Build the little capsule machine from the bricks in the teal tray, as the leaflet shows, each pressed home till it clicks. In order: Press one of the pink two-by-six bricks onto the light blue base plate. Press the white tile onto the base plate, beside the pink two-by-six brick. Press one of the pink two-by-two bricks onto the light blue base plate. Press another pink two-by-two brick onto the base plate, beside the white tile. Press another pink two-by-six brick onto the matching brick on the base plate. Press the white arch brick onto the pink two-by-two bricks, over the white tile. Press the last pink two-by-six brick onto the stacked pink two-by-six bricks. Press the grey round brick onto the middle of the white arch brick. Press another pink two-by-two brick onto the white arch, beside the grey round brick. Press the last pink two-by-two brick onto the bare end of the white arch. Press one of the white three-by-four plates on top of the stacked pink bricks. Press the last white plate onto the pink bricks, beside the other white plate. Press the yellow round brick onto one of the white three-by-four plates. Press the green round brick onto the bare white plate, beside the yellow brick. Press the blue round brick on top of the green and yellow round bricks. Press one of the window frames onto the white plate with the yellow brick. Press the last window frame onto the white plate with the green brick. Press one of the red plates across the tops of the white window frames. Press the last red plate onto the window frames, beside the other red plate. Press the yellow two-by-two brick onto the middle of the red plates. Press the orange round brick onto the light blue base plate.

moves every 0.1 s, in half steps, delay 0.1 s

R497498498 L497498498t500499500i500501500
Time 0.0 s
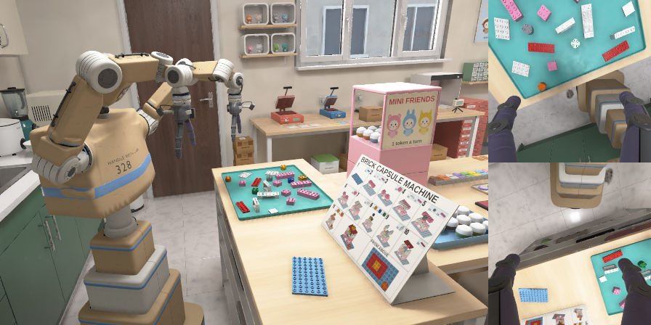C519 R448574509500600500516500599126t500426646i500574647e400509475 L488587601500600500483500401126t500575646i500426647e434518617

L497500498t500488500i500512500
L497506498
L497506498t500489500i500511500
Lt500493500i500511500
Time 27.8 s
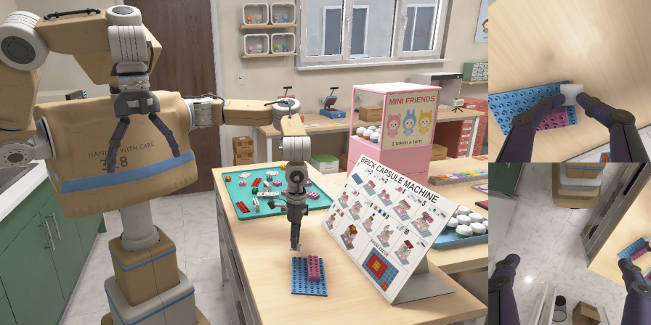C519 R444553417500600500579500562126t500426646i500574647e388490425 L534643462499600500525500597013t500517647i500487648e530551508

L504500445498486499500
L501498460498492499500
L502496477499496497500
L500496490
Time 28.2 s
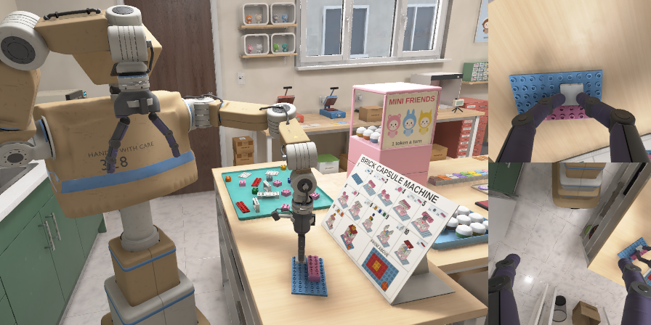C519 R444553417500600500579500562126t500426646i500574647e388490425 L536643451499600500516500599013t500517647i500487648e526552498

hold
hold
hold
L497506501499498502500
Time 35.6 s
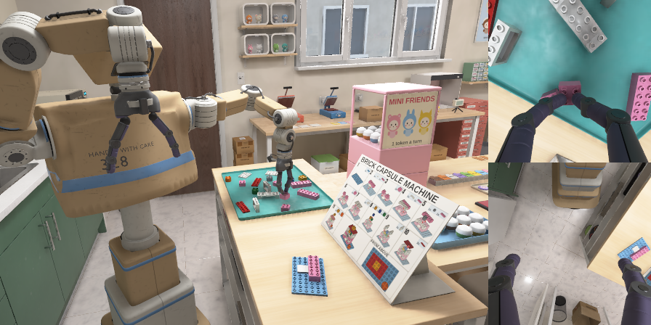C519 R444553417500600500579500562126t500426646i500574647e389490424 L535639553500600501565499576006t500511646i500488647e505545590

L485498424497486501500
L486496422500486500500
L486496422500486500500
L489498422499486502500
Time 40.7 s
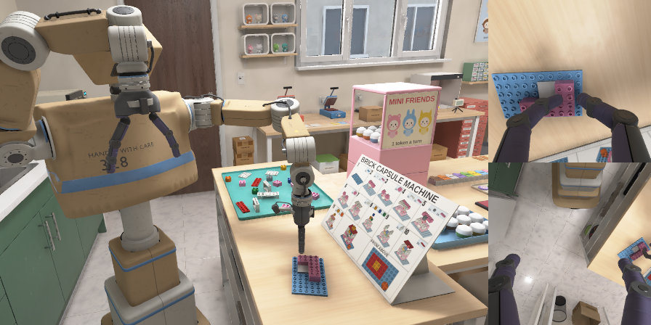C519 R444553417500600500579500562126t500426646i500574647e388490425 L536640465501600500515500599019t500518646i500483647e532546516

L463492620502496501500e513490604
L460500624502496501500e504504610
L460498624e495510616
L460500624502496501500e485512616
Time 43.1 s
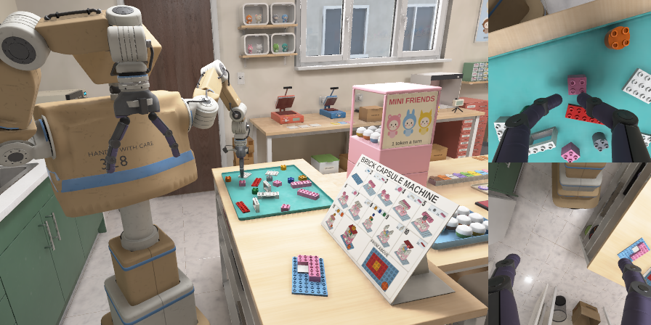C519 R444553418500600500579500562126t500426646i500574647e389490424 L491640615500600500501500600019t500518646i500483647e468520599

hold
L498498499
hold
hold
hold
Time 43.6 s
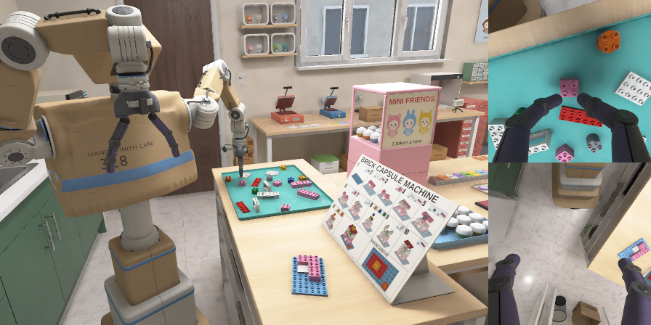C519 R444553417500600500579500562126t500426646i500574647e389490424 L490640616500600500500500600019t500518646i500483647e469519599

hold
L498498499
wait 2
L499512497
L501526498500498500500
L501528498
L500522500t500495500i500505500
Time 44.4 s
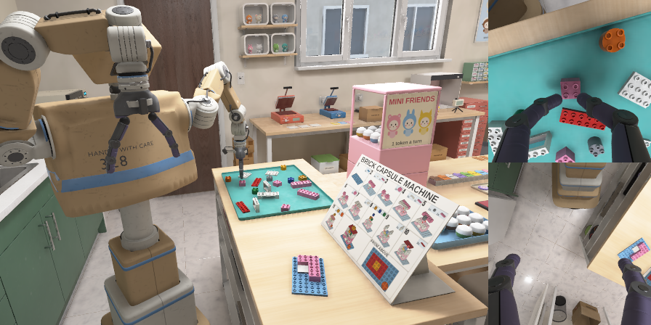C519 R444553417500600500579500562126t500426646i500574647e389490424 L491644616500600500500500600019t500518646i500483647e470524600

L498516499
L498508499t500495500i500505500
L496502499t500495500i500505500
Lt500495500i500505500
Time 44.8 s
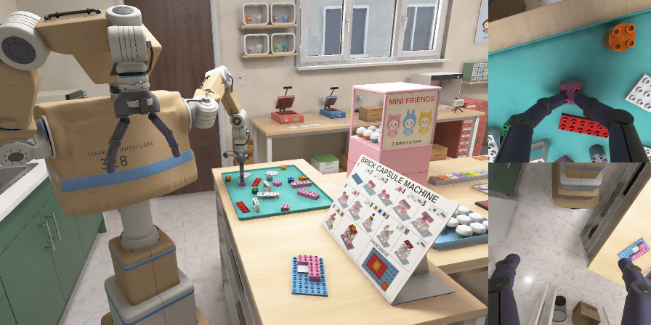C519 R444553417500600500579500562126t500426646i500574647e389490424 L491648616500600500500500600009t500513646i500487647e471526601

Lt500495500i500505500
Lt500496498i500506497
Lt500491495i500514493
Lt500486492i500522488
L498496499t500484492i500523488
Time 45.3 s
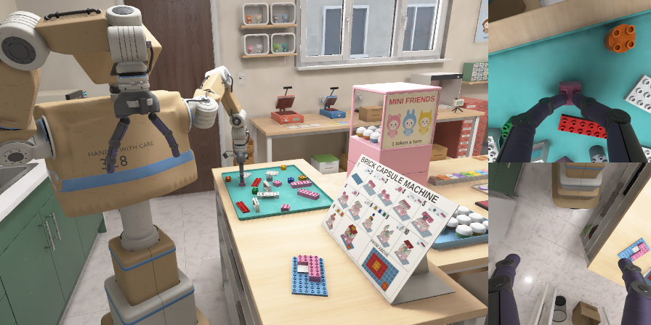C519 R444553417500600500579500562126t500426646i500574647e389490424 L491648616500600500500500600006t500511646i500488647e471526601

L498484499
L501470496
L508464479
L517462461e523466482
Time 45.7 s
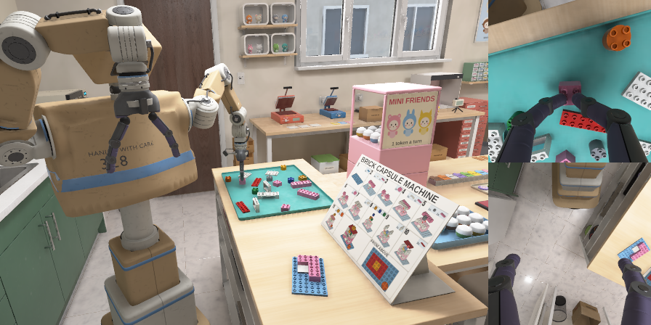C519 R444553418500600500579500562126t500426646i500574647e389490424 L492643614500600500500500600006t500511646i500488647e471521599

L525470447e538466477
L530482436499502502500
L534490431
L532494430498502499500
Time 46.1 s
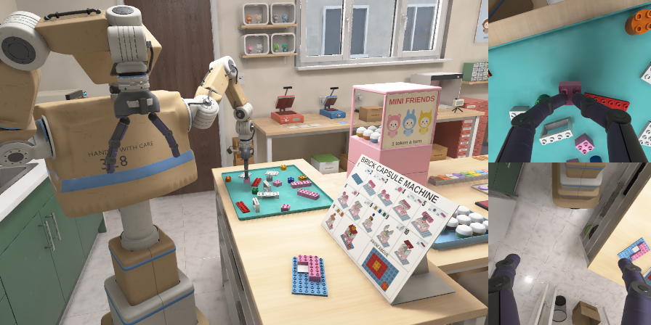C519 R444553417500600500579500562126t500426646i500574647e389490424 L498639602499600500500500600006t500511646i500488647e477516596

L532496430
L532496430498502499500
L531496431
L531496431500502500500
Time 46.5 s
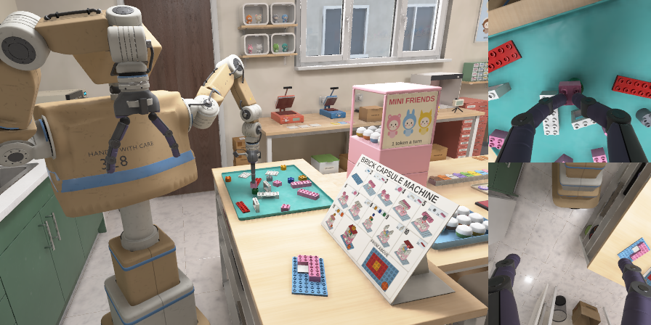C519 R444553417500600500579500562126t500426646i500574647e389490424 L505638587500600500502500600006t500511646i500488647e484516593

L532496430500502500500
L531496431498502499500
L531496431498502499500
L534496431
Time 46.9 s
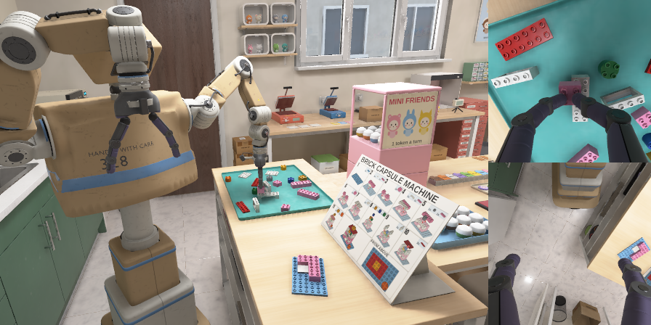C519 R444553417500600500579500562126t500426646i500574647e389490424 L513638572500600500503500600006t500511646i500488647e493518590

L532498430500502500500e544532486
L529498430500504500500
L529496427
L527496429
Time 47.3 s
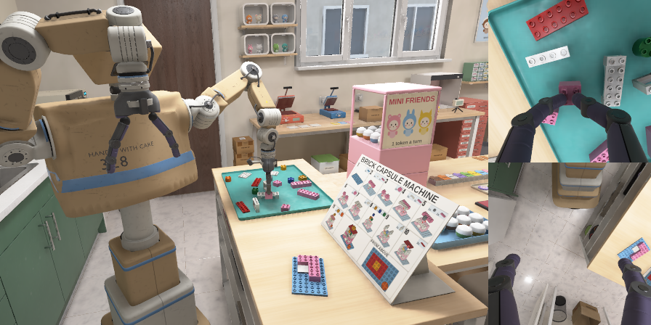C519 R444553417500600500579500562126t500426646i500574647e389490424 L520638557500600500505500600006t500511646i500488647e502524587

L526496428498502499500
L521496427
L520496426500502500500
L518496425501502498500
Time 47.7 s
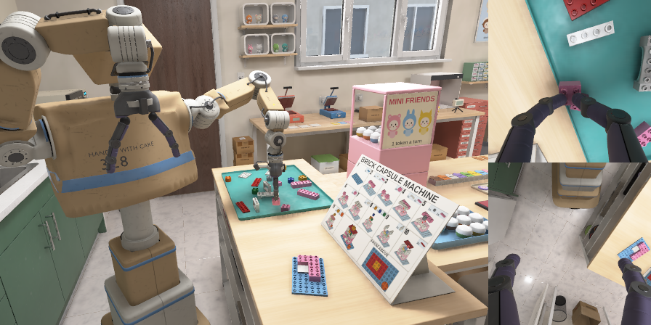C519 R444553417500600500579500562126t500426646i500574647e389490424 L526637541500600499506501600006t500511646i500488647e512532582

L518496422501504498500
L515496425
L508496442
L504496456
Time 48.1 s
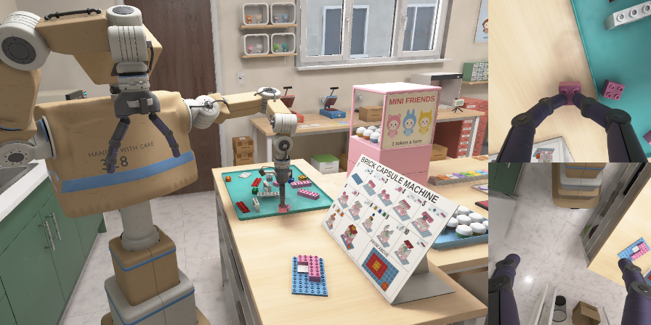C519 R444553417500600500579500562126t500426646i500574647e389490424 L531637523500600500508500600006t500511646i500488647e522550572

L502498462500502500500
L502498462e520524465
L504498449e525510449
L505496433499502497500e531496434
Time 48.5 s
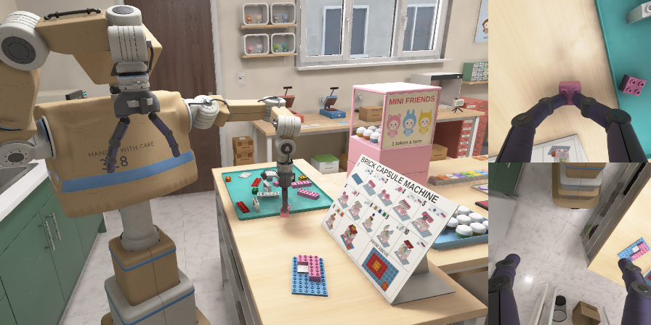C519 R444553417500600500579500562126t500426646i500574647e388490424 L532637516499600500509500600006t500511646i500488647e525555566

L505494426e530494426
L506492421501502498500e526496421
L500494422500502500500e521498417
L499496421500502500500e515492423
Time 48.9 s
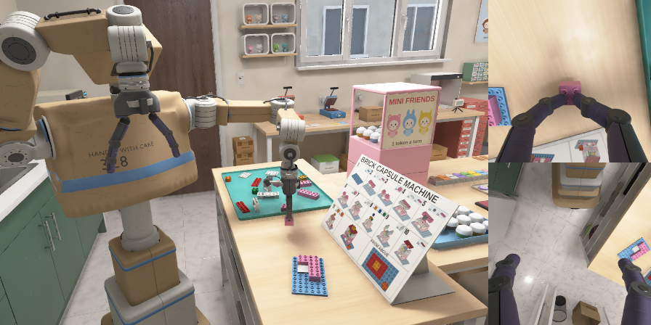C519 R444553417500600500579500562126t500426646i500574647e389490424 L534637499500600500510500599006t500511646i500488647e531554551

L498496423498504499500e512484420
L498494423e507478420
L498494423e502478421
L498494423500502500500e495476416
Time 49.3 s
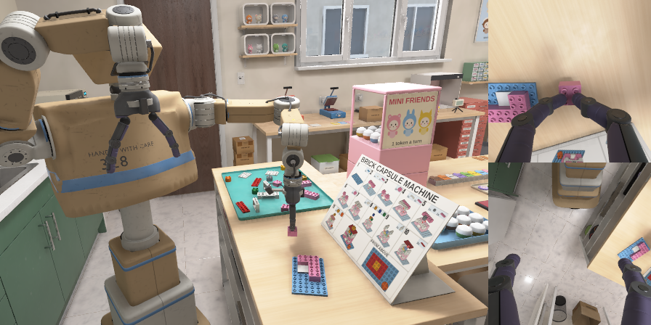C519 R444553417500600500579500562126t500426646i500574647e389490424 L534637482500600500512500599006t500511646i500488647e534551534

L499494421e490474413
L499494421498502499500e482476417
L499496421e481480419
L499496424498502499500e474490421
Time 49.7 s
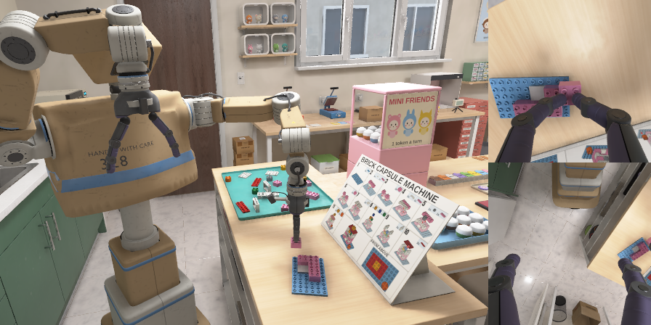C519 R444553417500600500579500562126t500426646i500574647e389490424 L534637463500600501513499599006t500511646i500488647e531544511

L499494424
L499496428498502499500
L498500436
L498504447
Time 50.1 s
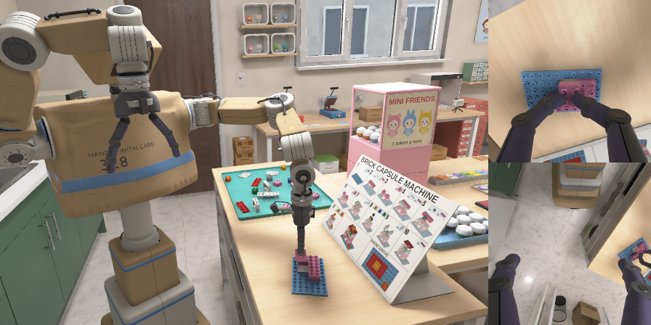C519 R444553417500600500579500562126t500426646i500574647e389490424 L535636448499600500515500599006t500511646i500488647e526544499

L496508463
L495510475
L498506489
hold
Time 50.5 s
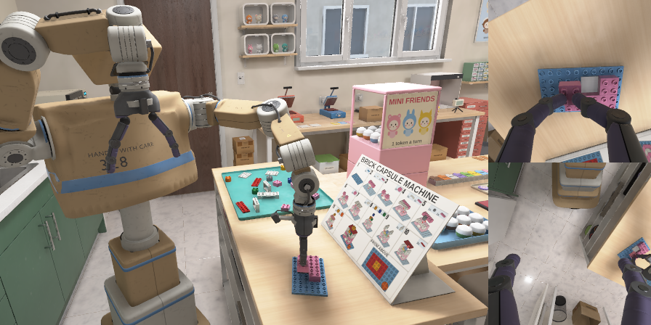C519 R444553417500600500579500562126t500426646i500574647e389490425 L535639440500600500515500599006t500511646i500488647e519548488

hold
hold
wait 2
L494496505
hold
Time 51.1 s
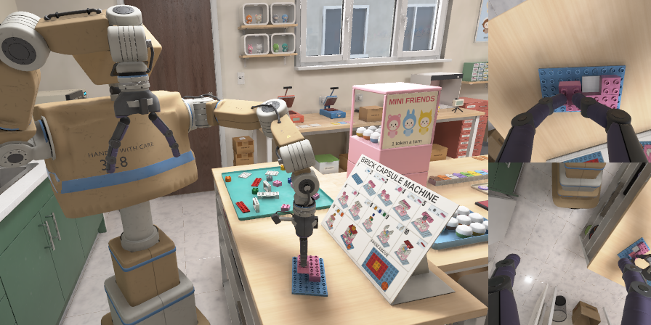C519 R444553417500600500579500562126t500426646i500574647e389490425 L535639441500600500515500599006t500511646i500488647e519548488

hold
hold
L498500503
L498504506
L498510506
